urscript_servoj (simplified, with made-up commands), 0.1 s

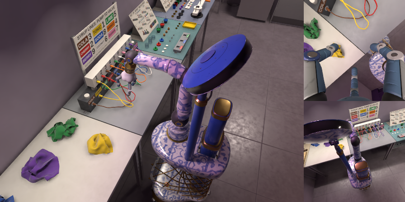R joints -10 -9 -9 99 0 78 171, 421 3 1188, 21 3 -98, -96 -16 -22, 87, tips 0 -52 146, 45 26 146, -44 26 147. Torso joints 497. Base. Camera -134 858 2169, 28 -61 -74, -92 -40 -1
servoj([-0.1724, -0.1546, -0.1613, 1.7198, 0.0067, 1.3591, 2.9832])
rq_move(98)
set_thumb([0.000, -0.052, 0.146])
set_index([0.045, 0.026, 0.146])
set_middle([-0.044, 0.026, 0.147])
set_torso([0.497])
set_base([0.000, 0.000, 0.0000])

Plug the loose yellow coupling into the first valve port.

servoj([-0.1763, -0.1563, -0.1548, 1.7171, 0.0025, 1.3750, 2.9852])
rq_move(96)
set_middle([-0.045, 0.027, 0.147])
